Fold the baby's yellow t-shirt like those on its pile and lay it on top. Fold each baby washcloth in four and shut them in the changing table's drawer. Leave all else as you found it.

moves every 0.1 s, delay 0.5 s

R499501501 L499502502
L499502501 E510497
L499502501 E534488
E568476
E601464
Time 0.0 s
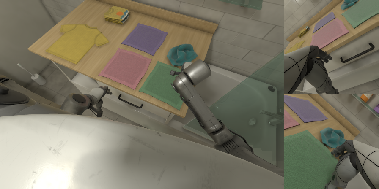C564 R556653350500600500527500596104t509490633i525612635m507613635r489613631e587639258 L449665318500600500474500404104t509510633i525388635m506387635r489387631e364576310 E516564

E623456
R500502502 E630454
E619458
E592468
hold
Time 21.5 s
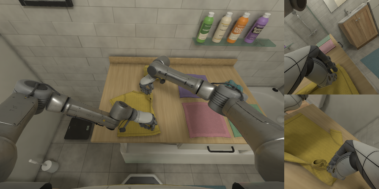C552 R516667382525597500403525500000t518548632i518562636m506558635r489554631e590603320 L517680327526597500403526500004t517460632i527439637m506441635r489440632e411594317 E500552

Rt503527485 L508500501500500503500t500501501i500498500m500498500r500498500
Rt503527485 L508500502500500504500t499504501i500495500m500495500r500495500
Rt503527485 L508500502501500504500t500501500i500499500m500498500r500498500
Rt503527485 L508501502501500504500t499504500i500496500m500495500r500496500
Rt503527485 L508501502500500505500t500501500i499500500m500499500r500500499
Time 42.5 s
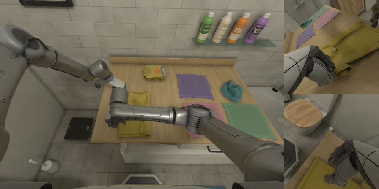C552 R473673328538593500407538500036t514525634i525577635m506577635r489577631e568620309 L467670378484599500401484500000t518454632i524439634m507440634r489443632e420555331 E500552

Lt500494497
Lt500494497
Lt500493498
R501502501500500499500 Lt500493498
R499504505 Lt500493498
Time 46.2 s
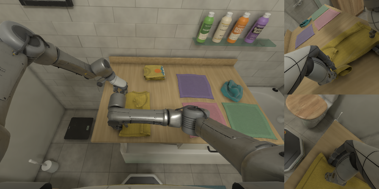C552 R477684329547588500412547500027t515529634i525572636m506573635r489573631e563621308 L468669378483599500401483500000t518454633i525439635m506441635r489445632e421554331 E500552

R504504500500500515500 Lt500491497
R504503500500500510500 Lt500491497
R503502499500500505500 Lt500491497
Lt500491497
Lt500491497
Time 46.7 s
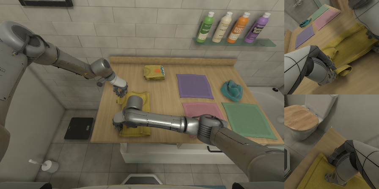C552 R478685329516599500401516500030t515527634i525573636m506574635r489574631e580627300 L468669378483599500401483500000t518454633i525440635m506442635r489445632e420554332 E500552

Rt500502501i500498500m500498500r500498500 Lt500491496
Rt500505499i500496499r500495500 Lt500491496
R502501499t501511498i499493498m500497499r500494500 Lt500491496
Rt501512497i499492498m500496499r500494500 Lt500491497
Rt501511498i499493499m500496499 Lt500491497
Rt500507498m500497499 Lt500491497
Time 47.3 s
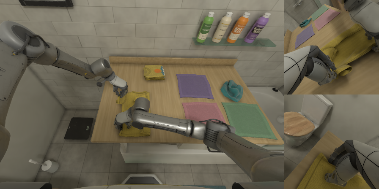C552 R478686329504600500400504500030t515527634i525574636m506574635r489574631e586629296 L468669378483599500401483500000t518454633i525439635m506442635r489445632e420554331 E500552

R502501499t499505498i500496499m500497499r500498500 Lt500491497
Rt499504499i500496499m500497500r500497500 Lt500491497
R503501499t499503499 Lt500491497
Rt499502500m500498500 Lt500491496
Rt499503500i500497500m500498500r500498500 Lt500491496
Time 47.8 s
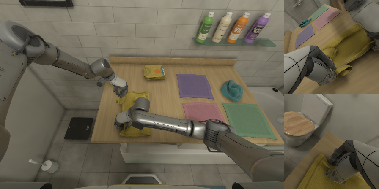C552 R479686329504600500400504500011t517540632i524564634m506569634r489566631e586629296 L468669378483599500401483500000t518454633i525440635m506442635r489445632e420554332 E500552

Rt499503500 Lt500491496
R502501500t499504499i500496499m500498500r500498500 Lt500491497
Rt500505499i500495499m500497500r500497500 Lt500491497
R503501499t500505498 Lt500491497
R503501499t500506498i499494498r500498500 Lt500491497
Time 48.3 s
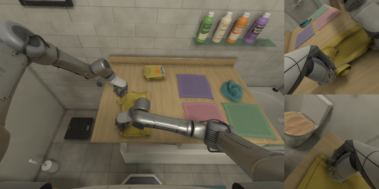C552 R479686329504600500400504500003t518544631i524561634m506565634r489563631e587629296 L468669378483599500401483500000t518454633i525439635m506442635r489445632e420554332 E500552

Rt500506498m500498499r500498500 Lt500491497
Rt500506498 Lt500491497
Rt500506498 Lt500491496
Rt500506498 Lt500491496
Rt500506498 Lt500491496
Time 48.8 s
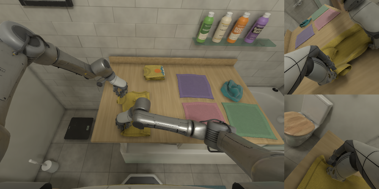C552 R479686329504600500400504500000t518545632i525560635m506562634r489560632e587629296 L468669378483599500401483500000t518454633i525440635m506442635r489445632e420554331 E500552

R502499499500500502500t500506498 L506498499500500501500t500491497
R504496499500500504500t500506498 L512496499500500502500t500491497e493504497
R505494499500500506500t500506498 L518494499500500504500t500491497e497502498
R506493499500500507500t500506498m500498500 L521493499501500505500t500491497
R506493499500500508500t500506498i499494498 L524494499500500505500t500491497e505500501
R507494500500500509500t500506498 L525496499500500505500t500491497e504503500
R508496499500500509500t500507498r500499500 L526499499500500505500t500491496e508505502
R509498499500500509500t500507498i499493498 L526502499500500506500t500491496e510507502
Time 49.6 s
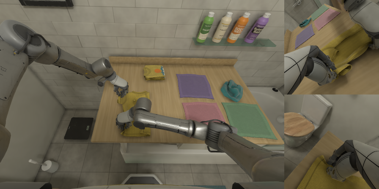C552 R480686329502600500400502500000t518545632i524560634m506561634r489558632e589629295 L470668378482598500402482500000t518454633i525440635m506442635r489445632e422554332 E500552

R510498500500500509500t500507498m500498499 L528504500500500506500t500491496e511511502
R511499500500500509500t500507498e499499502 L530508500500500506500t500491497e513515501
R511500499500500509500t500507497i499492497r500499500 L529512499500500506500t500491497e514518501
R512500499500500510500t500507497 L527514499500500507500t500491497e513519499
R511501499500500509500t500507497m500497499 L524515499500500506500t500491497e510523499
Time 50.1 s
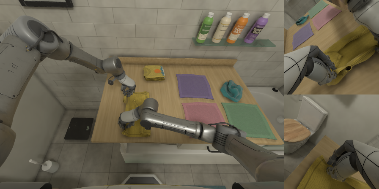C552 R482683329488599500401488500000t518545632i524561635m506561634r489558632e596630292 L480666378473596500404473500000t518454633i525439635m506442635r489445632e432552335 E500552

R511503500500500508500t500508497 L521516500501500505500t500491497e506523498
R509504499500500508500t500508498 L519517501501500505500t500491497e503525496
R509506499500500507500t500508497m500498499 L516519500500500505500t500491497e504528496
R508506499500500506500t500508497 L514518500500500504500t500491496e500526495
R508507500500500506500t500508497 L512518500500500503500t500491496e500523495
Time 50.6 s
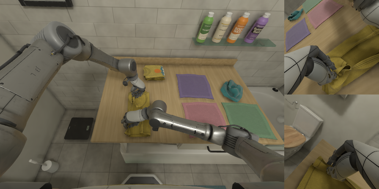C552 R485681329472596500404472500000t518545632i525560635m506561634r489557632e604629288 L493670378463593500407463500000t518454633i525440635m506442635r489445632e448557337 E500552

R506506500t500508497 L509514499501500502500t500491496e495517497
R504503500499499502500t500508497 Lt500491497
Rt500508497 L502502499t500490497
Rt500508497 Lt500490497
R501502500t500508497 L501501500t500491497
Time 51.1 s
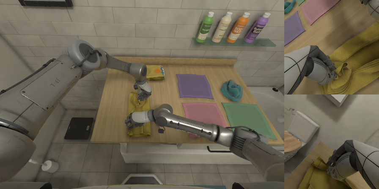C552 R489682329460592501408460500000t518545632i525560635m507560634r489556632e609627286 L501678378455589500411455500000t518454633i525440635m506442635r489445632e459570335 E500552

Rt500508497 Lt500491496i499509497
Rt500508497 Lt500491496r500501500
Rt500508497 Lt500491496
Rt500508497 Lt501490496
Rt500508497 Lt501490497m500503499
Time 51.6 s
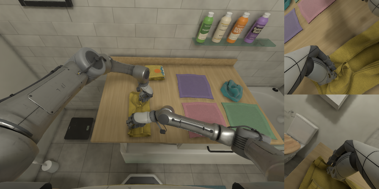C552 R490684329457590500410457500000t518545632i525560635m507560634r489556632e610626287 L503682378454589500411454500000t518454633i525439635m506442635r489445632e461574333 E500552

Rt500508497 Lt501490497
Rt500508497 Lt501490496
Rt500508497 Lt501490496
Rt500508497 Lt501490496
Rt500508497 Lt501490496
Rt500508497 Lt501490496
Rt500508497 Lt501490496
Rt500508497 Lt501490496
Rt500508497 Lt501490496
Rt500508497 Lt501490496
Rt500508497 Lt501490496
Rt500508497 Lt501490496
Rt500508497 Lt501490496
Rt500508497 Lt501490496
Rt500508497 Lt501489496
Rt500508497 Lt501489496
Rt500508497 Lt501489496
Rt500508497 Lt501490496
Rt500508497 Lt501490496
Rt500508497 Lt501490496
Rt500508497 Lt501489496
Rt500508497 Lt501489496
Rt500508497 Lt501489496
Rt500508497 Lt501490496
Rt500508497 Lt501490496
Rt500508497 Lt501490496
Rt500508497 Lt501489496
Rt500508497 Lt501489496
R501501499501500499500t500505498i499494498r500501500 Lt501489496
R500501499501500497500t499500500i500498499m500501500r500504500 Lt501490496
R500500499500500495500t498491502i500505500m500505501r500508500 Lt501490496
R500500499500500494500t499493502i500502500m500503501r500506500 Lt501490496
R499500499500500493500t498490502i500506501m500505501r500507500 Lt501489496
